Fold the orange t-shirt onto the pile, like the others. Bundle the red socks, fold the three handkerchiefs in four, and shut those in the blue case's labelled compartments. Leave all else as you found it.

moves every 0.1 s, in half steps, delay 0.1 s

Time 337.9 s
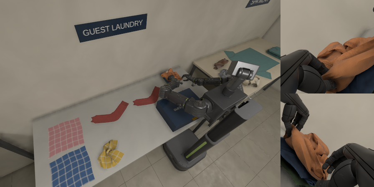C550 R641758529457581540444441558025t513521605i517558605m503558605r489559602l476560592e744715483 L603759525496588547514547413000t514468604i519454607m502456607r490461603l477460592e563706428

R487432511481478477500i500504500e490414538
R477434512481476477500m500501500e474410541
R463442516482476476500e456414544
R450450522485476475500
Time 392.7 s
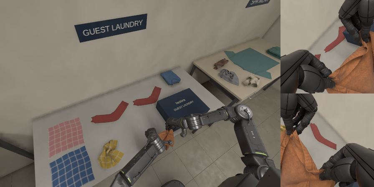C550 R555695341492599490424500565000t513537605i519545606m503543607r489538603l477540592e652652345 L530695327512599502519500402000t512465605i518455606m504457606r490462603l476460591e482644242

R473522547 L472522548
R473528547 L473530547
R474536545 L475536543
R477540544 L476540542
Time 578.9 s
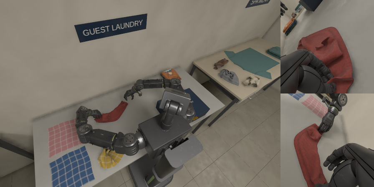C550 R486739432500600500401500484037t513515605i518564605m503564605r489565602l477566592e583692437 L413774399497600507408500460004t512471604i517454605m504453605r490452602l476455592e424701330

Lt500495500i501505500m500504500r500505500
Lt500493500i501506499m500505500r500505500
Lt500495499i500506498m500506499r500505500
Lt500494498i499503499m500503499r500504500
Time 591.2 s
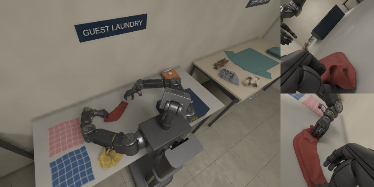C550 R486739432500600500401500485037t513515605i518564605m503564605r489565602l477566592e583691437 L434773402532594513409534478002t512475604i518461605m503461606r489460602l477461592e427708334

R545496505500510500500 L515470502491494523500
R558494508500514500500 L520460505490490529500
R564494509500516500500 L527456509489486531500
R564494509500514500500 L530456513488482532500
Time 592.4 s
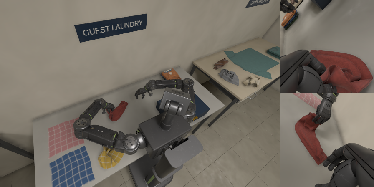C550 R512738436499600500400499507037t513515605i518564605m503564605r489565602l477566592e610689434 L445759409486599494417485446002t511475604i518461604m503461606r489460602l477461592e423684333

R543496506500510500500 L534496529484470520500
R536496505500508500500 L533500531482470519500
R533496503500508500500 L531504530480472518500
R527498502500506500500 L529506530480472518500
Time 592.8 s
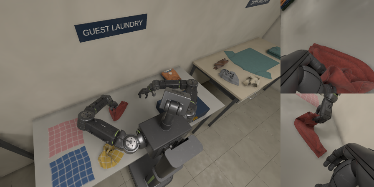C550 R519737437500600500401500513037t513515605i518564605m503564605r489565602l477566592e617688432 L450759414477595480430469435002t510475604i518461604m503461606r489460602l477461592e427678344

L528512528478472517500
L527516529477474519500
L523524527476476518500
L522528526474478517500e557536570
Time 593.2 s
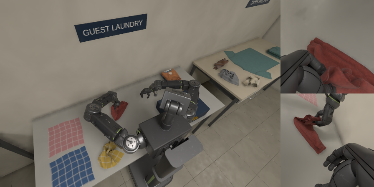C550 R523737438500600500401500516037t513515605i518564605m503564605r489565602l477566592e620688430 L456761419471587461448451430001t510475604i518461604m503461606r489460602l477461592e438676360

R501498498 L518534524471482518500
L514536520471484518500
L508534514475490515500
L505526507482494511500
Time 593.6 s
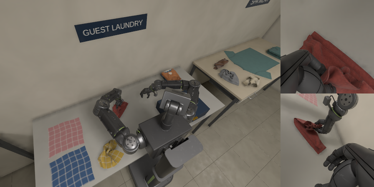C550 R523737438500600500401500516037t513515605i518564605m503564605r489565602l477566592e620688430 L458766423468577445460436434001t510475604i518462604m503461606r489460602l477461592e446682368

hold
L501506498
hold
hold
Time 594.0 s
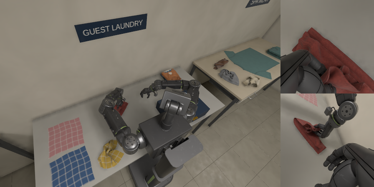C550 R523737438500600500401500516037t513515605i518564605m503564605r489565602l477566592e621688430 L459769424466571438465430438001t510475604i518462604m503461606r489460602l477461592e452687373

L499498497499500502500
hold
hold
hold
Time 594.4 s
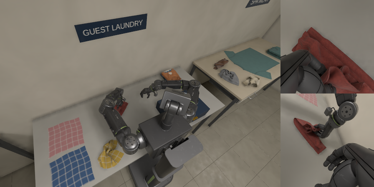C550 R523737438500600500401500516037t513515605i518564605m503564605r489565602l477566592e621688430 L459769424466570438466429438001t510475604i518462604m503461606r489460602l477461592e452687373

hold
hold
R498500496
L498498496
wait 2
R499498497
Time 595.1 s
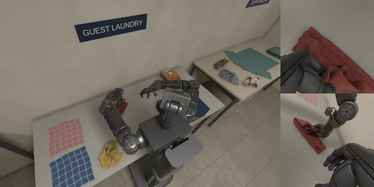C550 R523737438500600500401500516037t513515605i518564605m503564605r489565602l477566592e620688430 L458769424466571438466429438001t510475604i518462604m503461606r489460602l477461592e452687373

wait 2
Lt508459478i497517490m501509494r500498501l499496501
L501496498t505479493i499498499m500491500r499489501l497486502
L501494498t503505500i500481502m500482500r500475501l499476501
L503490502t503513500i500474500m500476499r499478499l501476499
L506490506t502519501i499476499m500480498r501484498l502484498
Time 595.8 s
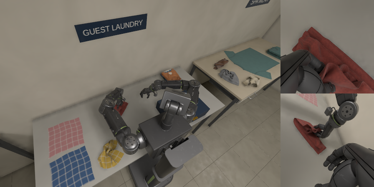C550 R523737438500600500401500516037t513515605i518564605m503564605r489565602l477566592e620688430 L459768424465570438466429438010t512472603i518451606m503449606r488445604l474444594e452686373

L508490509t501513501i500486499m500488499
L510490515t500505500i500496500m500496500l501498499
L514490520t499500500i500501500l501499500
L512492519t500499500m500501500
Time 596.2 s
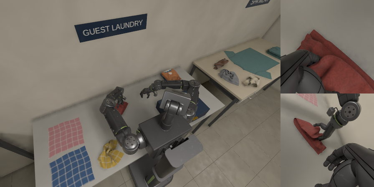C550 R523737438500600500401500516037t513515605i518564605m503564605r489565602l477566592e620688430 L460767426465570438466429439043t513488605i518433605m503433605r489434602l476433592e454687374

Lt500499500i500501500m500501500
hold
hold
L506490506t500501500i500499500m500499500r500499500l500499500
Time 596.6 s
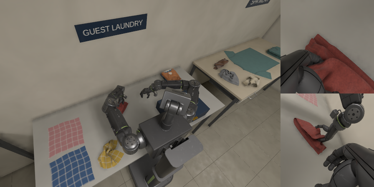C550 R523737438500600500401500516037t513515605i518564605m503564605r489565602l477566592e620688430 L461766429466570438466429439040t513487604i518434605m503434605r489434602l477432592e456688376

L512480516503500499500t500507500i500493500m500493500r500493500l500493500
L515466522506502497500t500509500i500491500m500491500r500491500l500491499
L511458518513502494500
Re497502501 L505450507520504489500e468458479
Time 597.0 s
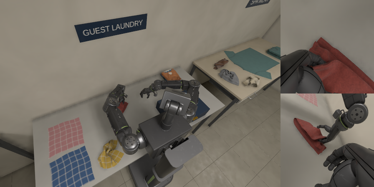C550 R523737438500600500401500516037t513515605i518564605m503564605r489565602l477566592e620688430 L463764431466571439465430438050t513492605i518429605m503429605r489429602l477426592e458687377

L497446494527504486500
L490446481529504482500
L485452470530504480500
L481464461531506479500
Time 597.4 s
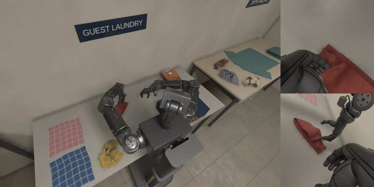C550 R523737438500600500401500516037t513515605i518564605m503564605r489565602l477566592e620689430 L463754432471583453457445428058t513496604i518425605m503426605r489425602l478426592e446677368

L478478455531506479500
L475490448531506479500
L472498445531506479500e432508405
L470500444531508479500e441510406
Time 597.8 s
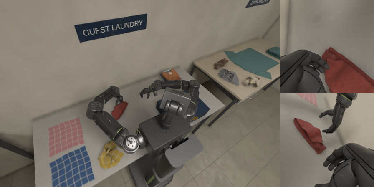C550 R523737438500600500401500516037t513515605i518564605m503564605r489565602l477566592e620689430 L460751426479593468450462422058t513496604i518425605m503426605r489425602l478426592e435675356

L470502444529508478500e448518403
L474502446528506479500e455526402
Re499494502 L475504448528506479500
L478502455524506482500
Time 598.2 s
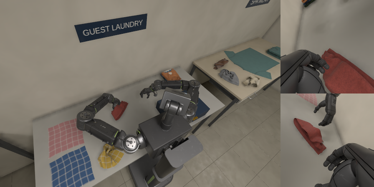C550 R523737438500600500401500516037t513515605i518564605m503564605r489565602l477566592e620689430 L455751416492599489442487420058t513496604i518425605m503426605r489425602l478426592e423679334

L481502461520504486500
L489500475
hold
hold
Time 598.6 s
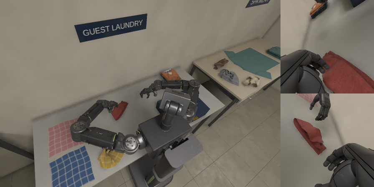C550 R522737438500600500401500516037t513515605i518564605m503564605r489565602l477566592e620688430 L452752411500600500440500420058t513496604i518425605m503426605r489425602l478426592e421682326

hold
hold
hold
hold
hold
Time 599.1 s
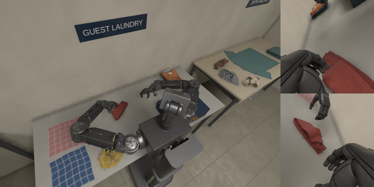C550 R522737438500600500401500516037t513515605i518564605m503564605r489565602l477566592e620688431 L452752410500600500440500420058t513496604i518425605m503426605r489425602l478426592e421682325

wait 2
L500508496503502499500
L501516491505504496500
L499530486508506493500
L497538482509508492500
L498546480512510491500
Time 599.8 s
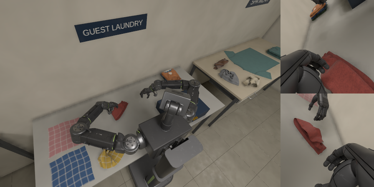C550 R523737438500600500401500516037t513515605i518564605m503564605r489565602l477566592e620688430 L452755409503600503438504422058t513496604i518425605m503426605r489425602l478426592e420686323

L498546480512510491500
L498548480512510491500
L498548483509508492500
L499548486506506494500
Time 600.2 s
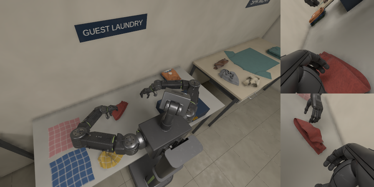C550 R522737438500600500401500516037t513515605i518564605m503564605r489565602l477566592e620688430 L451764406509599509433513426058t513496604i518425605m503426605r489425602l478426592e420694319

L500548493e506526506
L502540497
L501532498
hold
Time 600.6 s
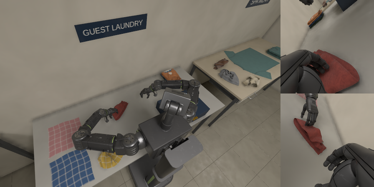C550 R522737438500600500401500516037t513515605i518564605m503564605r489565602l477566592e620687431 L451771405511599511432516428058t513496604i518425605m503426605r489425602l478426592e421698320

hold
L501500498
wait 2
L505502503t500494500i500506500m500505500r500506500l499504500
L509502508499500502500l499504500
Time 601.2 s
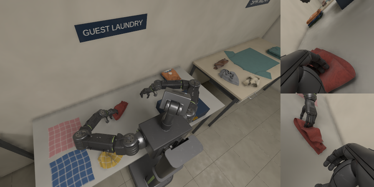C550 R523737438500600500401500516037t513515605i518564605m503564605r489565602l477566592e620687431 L451773405511599511432515428058t513496604i518425605m503425605r489425602l478426592e421699320

L511502509502500501500i500506500m500505500l499502500
L509502508503500499500t500495500i500506500m500505500r500505500l500499499
L509502505504500498500t500495500i500505500m500505500r500505500l500497498
L507502504505500496500i500505500m500505500r500505500l499496498
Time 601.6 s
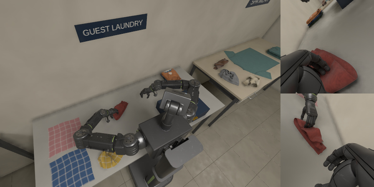C550 R523737438500600500401500516037t513515605i518564605m503564605r489565602l477566592e620687431 L452773407511599512432516428046t513491604i518433605m503432605r489432602l478432593e422699322

L507502504506500494500t500495500i500505500m500505500r500505500l499492498
L507502504506500494500t500495500i500505500m500505500r500505500
L507502504506500494500i500504500m500504500r500505500
L507502504508500493500t500495500i500504500m500504500r500504500
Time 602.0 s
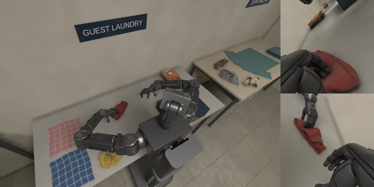C550 R522737438500600500401500516037t513515605i518564605m503564605r489565602l477566592e620687431 L453773408513598514433520428036t512487604i518438605m503438605r489438602l477426592e422701321

L507502504509500492500t500495500i500504500m500504500r500504500
L507504504510500490500i500504500m500504500r500504500
L507504504510500490500t500496500i500504500m500504500r500504500
L507502504509500492500t500496500i500504500m500504500r500504500
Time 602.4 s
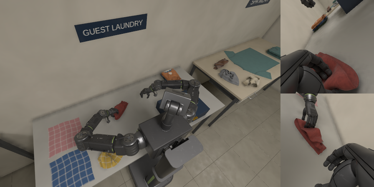C550 R522737438500600500401500516037t513515605i518564605m503564605r489565602l477566592e620687431 L454773409517597519434525429028t513483604i518443605m503442605r489442602l477424592e423704320

L509502505i500504500m500504500r500504500
L509500505t500497500i500504500m500504500r500504500
L509500505t500497500i500504500m500504500r500504500
L509500505t500497500i500505500m500504500r500504500
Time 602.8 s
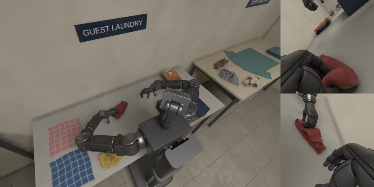C550 R522737438500600500401500516037t513515605i518564605m503564605r489565602l477566592e620687431 L455773410521595522435530430020t513479604i518447605m503447605r489447602l477424592e423706319

Lt500496500i500505500m500504500r500504500
Lt500496500i500505500m500504500r500505500
Lt500496500i500505500m500504500r500505500
Lt500496500i500506500m500505500r500505500
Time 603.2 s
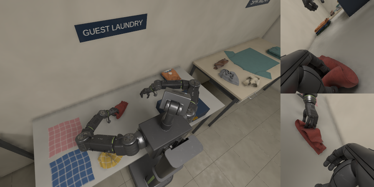C550 R522737438500600500401500516037t513515605i518564605m503564605r489565602l477566592e620687431 L456773411521595522435531431012t513477605i518452606m503452605r489453602l477424592e423706320

Lt500495500i500507499m500505500r500505500
L501500498t500494500i500508498m500505500r500505500
Lt499493500i500507498m500506500r500505500
Lt499497499i500506498m500506499r500505500
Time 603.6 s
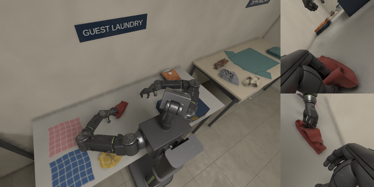C550 R523737438500600500401500516037t513515605i518564605m503564605r489565602l477566592e620687431 L456773411521595522435531431008t513476605i518456606m503455606r489457602l476424592e423706320

Lt500494498i499503499m500502499
Lt502475491i498512495m501507496l501501500
Lt504459480i497520490m501511494l500502501
Lt507452469i497527484m501514491l500503501
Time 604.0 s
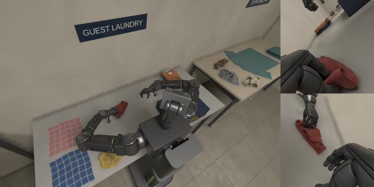C550 R523737438500600500401500516037t513515605i518564605m503564605r489565602l477566592e620687431 L456773411521595522435531431004t513474605i517458606m503458606r489461603l477425592e423706320

hold
hold
Lm500514492
Ll501500500
L502496501496500502500t507454469
